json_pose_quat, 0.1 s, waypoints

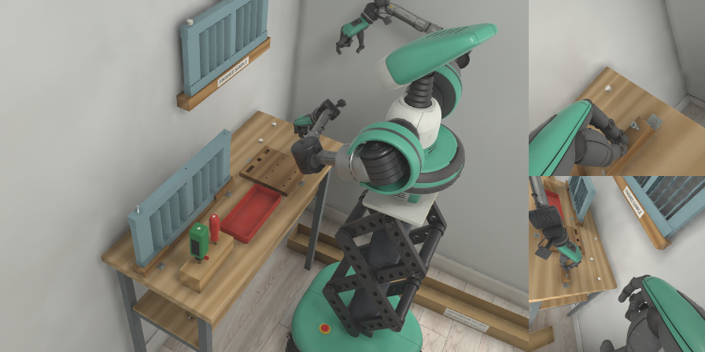R 401 -479 317, 0 0 -100, 70 71 0, 41, tips 16 9 116, 15 85 118, 6 43 74, -9 40 66, -21 39 59. L 430 -225 45, -1 -1 -100, -97 26 1, 0, tips 15 -39 125, 24 -48 125, 7 -51 126, -10 -40 63, -21 -39 57. Base. Camera -174 1272 1291, 34 -65 -68, -86 -50 6
{"right": {"position": [0.401, -0.479, 0.317], "rotation": [0.003, 0.378, 0.926, -0.001], "gripper": 0.041, "thumb": [0.016, 0.009, 0.116], "index": [0.015, 0.085, 0.118], "middle": [0.006, 0.043, 0.074], "ring": [-0.009, 0.040, 0.066], "little": [-0.021, 0.039, 0.059]}, "left": {"position": [0.430, -0.225, 0.045], "rotation": [0.005, 0.609, -0.793, -0.001], "gripper": 0.000, "thumb": [0.015, -0.039, 0.125], "index": [0.024, -0.048, 0.125], "middle": [0.007, -0.051, 0.126], "ring": [-0.010, -0.040, 0.063], "little": [-0.021, -0.039, 0.057]}, "base": [0.000, 0.000, 0.000]}

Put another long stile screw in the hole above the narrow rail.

{"right": {"position": [0.401, -0.479, 0.316], "rotation": [-0.002, 0.378, 0.926, 0.003], "gripper": 0.040, "thumb": [0.015, 0.010, 0.116], "index": [0.015, 0.084, 0.117], "ring": [-0.009, 0.041, 0.066]}, "left": {"rotation": [0.000, 0.612, -0.791, 0.002], "thumb": [0.015, -0.046, 0.124], "index": [0.023, -0.048, 0.125], "middle": [0.006, -0.048, 0.125], "ring": [-0.010, -0.040, 0.062], "little": [-0.021, -0.040, 0.056]}}
